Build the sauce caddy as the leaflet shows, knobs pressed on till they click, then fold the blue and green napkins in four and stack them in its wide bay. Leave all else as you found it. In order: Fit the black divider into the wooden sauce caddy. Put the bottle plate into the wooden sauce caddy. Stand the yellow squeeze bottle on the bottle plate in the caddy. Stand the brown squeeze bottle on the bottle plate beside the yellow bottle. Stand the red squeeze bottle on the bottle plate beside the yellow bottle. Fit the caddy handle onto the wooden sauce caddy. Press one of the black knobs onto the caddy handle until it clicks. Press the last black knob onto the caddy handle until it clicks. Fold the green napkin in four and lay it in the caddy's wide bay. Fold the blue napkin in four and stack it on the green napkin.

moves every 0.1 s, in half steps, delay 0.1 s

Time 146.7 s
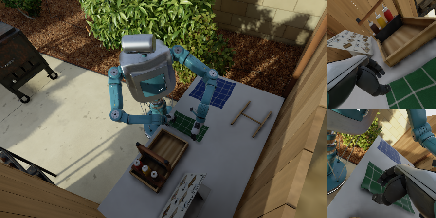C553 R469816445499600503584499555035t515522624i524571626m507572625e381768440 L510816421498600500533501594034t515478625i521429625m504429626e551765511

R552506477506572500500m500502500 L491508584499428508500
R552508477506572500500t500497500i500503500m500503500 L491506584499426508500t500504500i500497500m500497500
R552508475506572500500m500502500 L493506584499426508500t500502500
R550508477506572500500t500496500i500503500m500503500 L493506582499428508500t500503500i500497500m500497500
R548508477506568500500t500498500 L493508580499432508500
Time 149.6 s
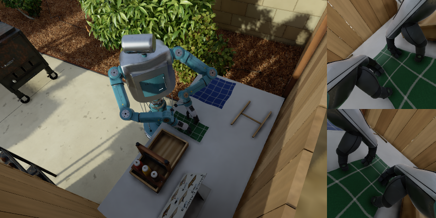C553 R492828435506599511591499458048t515515624i524578626m507578625e395775446 L507828456491599491432501574048t515485624i521422625m504422625e550781528

Ri500494500
Rt500505500i500494499m500496500 Lt500495500i500504500m500504501
Rt500504500i500494499m500496500 Lt500495500i500504500m500504501
Rt500504500i500494500m500496500 Lt500495500i500504500m500504501
Rt500504500m500496500 Lt500495499i500504500m500504500
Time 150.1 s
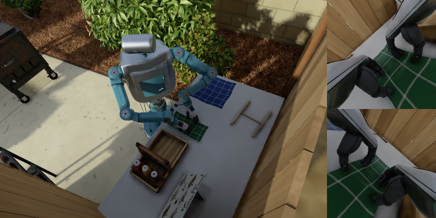C553 R492828435506599511591499458035t515521624i524569625m507573625e395775446 L507828456491599491433501574038t515482625i521429625m504427625e550781528

Rt500504500i500496500m500496501 Lt500495499i500504500m500504500
Rt500505500i500495500m500496501 Lt500495500i500504500m500504500
Rt500505500i500495500m500496501 Li500504500
Rt500505500i500495500m500496500 Lt500496500i500504500m500503501
Rt500505500i500495500m499495500 Lt500496500i500504500m500503501
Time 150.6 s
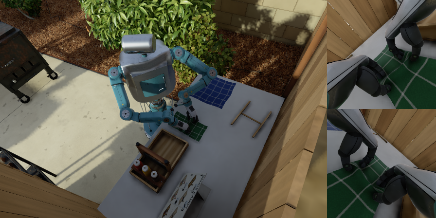C553 R492828435506599511591499459023t515526625i524561625m507567625e395775446 L507828456491599491433501574028t515477624i521435625m504432625e550781528

Rt500505500i500495500 Lt500495500i500504500m500504501
Rt500505500i500495500m500496501 Li500504500m500504500
Rt500506500i500494500m500496501 Lt499495500i500505500m500504500
Rt500506500i499494500m500496501 Lt499495500i500505500m500504500
Rt500506499i499494499m500495500 Lt500495500i500505500m500504501
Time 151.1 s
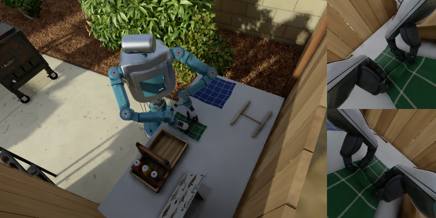C553 R492828435506599511591499459011t515532625i525554626m507562625e395775446 L507828456491599491433501574017t515472625i521442625m505438625e550781528

Rt500507499i499493498m500500499 Lt500495500i500505500m500504501
Rt500507500m500501500 Lt500494500i500505500m499504501
Rt500502499i500499500m499499500 Lt500494500i500506500m499505501
Rt501513495i498494498m499492498 Lt500493499i500506499m500499500
Rt502525489i495487495m499486495 Lt499492499i500506498
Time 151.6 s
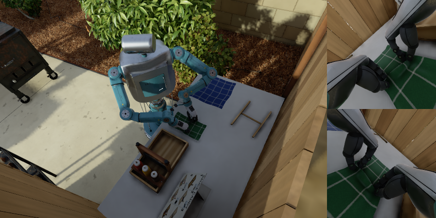C553 R492828435506599511591499459005t516536625i525551626m506561625e395775446 L507828456491599490433501574006t516467625i521448626m504443626e550781528

Rt503533484i494483492m499484493 Lt499494499
Lt500487496i499509497m500505499
Ri495483492 Lt502476490i498517493m500510497
Lt503468484i497523489m500513495
Li498523488
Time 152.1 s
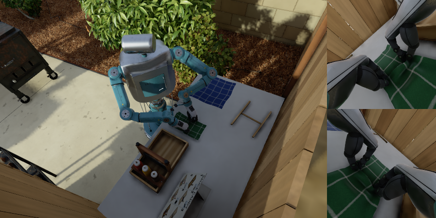C553 R492828436506599511591500459000t516539624i525550626m506555624e395775446 L507828456491599491433501574000t515462624i520449626m504445624e550781528

Rm499487494 Lt504469485
R498508498t503531485 L500508504
R500498498 L500498502
R500486500t503532485 L502486500i497525488m501507497
R500472500m499488494e499482490 L500470496
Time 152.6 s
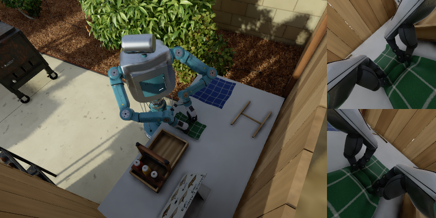C553 R492827436505599511591500458000t516541624i526549625m507554624e395775446 L506827456491599491433500574000t514458623i521448626m504448623e549781527

R500462500i493483492 L500460498
R500458500 L500456500t505472486
R500460500 L500458502
R500468500i494482491 L502470502i496524488m500508496
R500480500 L500480500
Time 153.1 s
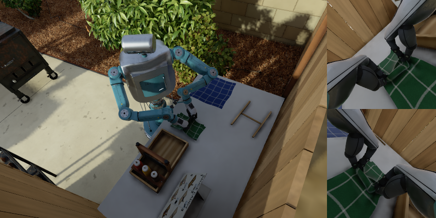C553 R492817436505599511591500458000t516542624i524550626m509554624e395770443 L507818456491599491432501574000t513458623i522450626m505448624e551779525

R500492500
Rt503529485i495487493m496487493 Lt506471486
hold
hold
Ri494488494 Li496524488
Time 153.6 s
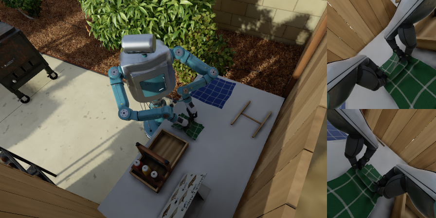C553 R492816436505599511591500458000t514544623i524545624m504554624e395769443 L507816456491599491433500574000t513458623i522450626m504448624e551778525

R500498500 L500496500
R498478502500504500500 L502478498500504500500
R496452502500512500500 L504452496500512500500e514470493
R492422505500522500500 L506422494500520500500e523454491
R487404509500528500500 L507402492502528500500e527446492
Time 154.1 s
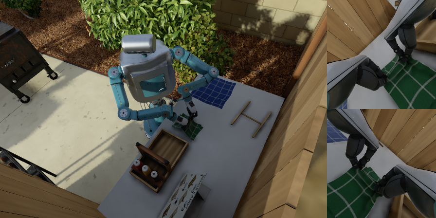C553 R492809436506599511588500453000t514544623i524544624m504554624e394766442 L507809455491599492437500578000t513458623i522450626m504448624e553773523

R481404513500540500500 L505404488502540500500e528444498
R475418516500550502500 L503418482500550500500
R471438520500556502500 L499436480500556500500
R468454524500558502500 L495454478500558500500
R470468526500560502500e528470500 L492468475500560500500
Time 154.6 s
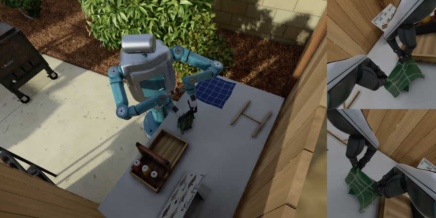C553 R486788440510599507562500421000t514544623i524544624m504554624e397759440 L507788452489599497474500596000t513458623i522450625m504448624e559761524

R474474526500560502500e534450498 L488474473500562502500
R476478526500560502500e538432498 L486476473500562502500
R478478529500562502500e542426503 L482478473500560500500
R480476529500562502500e549424511 L478478474500560500500m501509496
R484476527502560500500e549428517 L476478474500560500500
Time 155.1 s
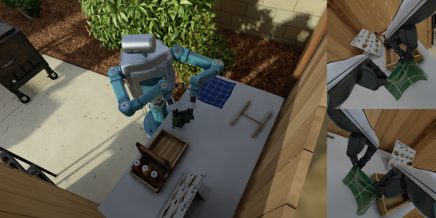C553 R479781447512599501511499401000t514544623i524544624m504554624e407742440 L503781445489599504528500596000t512458623i522451625m504448624e558758519

R489480521502552500500e541436519 L477480476500554500500
R491484517500542502500e535442520 L479484483500544500500
R495490510500526502500e519460513 L489490491500526500500
hold
hold
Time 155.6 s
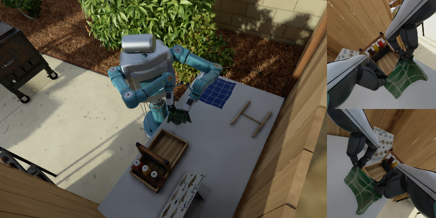C553 R477776452512599496474500403000t514544623i524544624m504555624e414730444 L499776441490599508562500579000t512458623i522451625m504448624e554756511

R500500500500500500500
hold
L500500500
hold
B504498496
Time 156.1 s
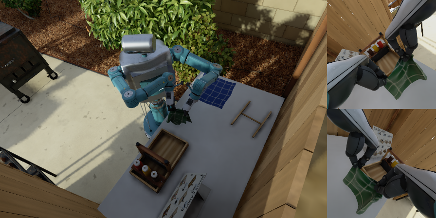C553 R477776452512599496474500403000t514544623i524544624m504555624e414730444 L499776441490599508561500579000t512458623i522451625m504448624e554756511

B516495483
R498500498 B531491468
B540488458
B540487458
B530490469
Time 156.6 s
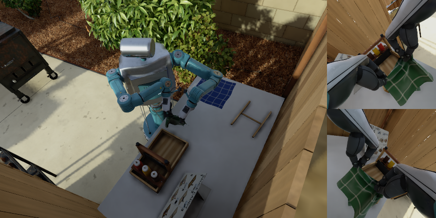C553 R467777432511599495464500407000t514544623i524544624m504555624e402730430 L488777419491599509569500572000t512458623i522451625m504448624e549756480

B514496486
hold
hold
hold
R496502496
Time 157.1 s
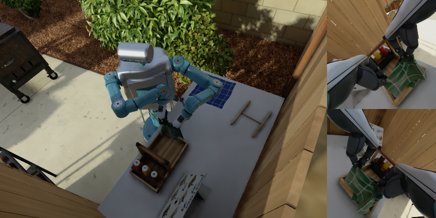C553 R463776426511599495461500408000t514544623i524544624m504555624e400730427 L483776412491599509572500570000t512458623i522451625m504448624e548756474

hold
hold
hold
hold
hold
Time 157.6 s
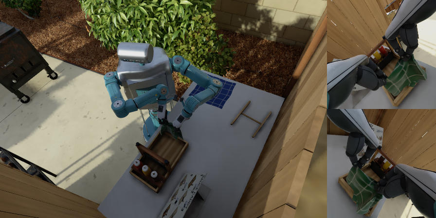C553 R463776426511599495461500408000t514544623i524544624m504555624e400730427 L483776412492599509572500570000t512458623i522451625m504448624e548756473

hold
hold
hold
L500500500
R500500500
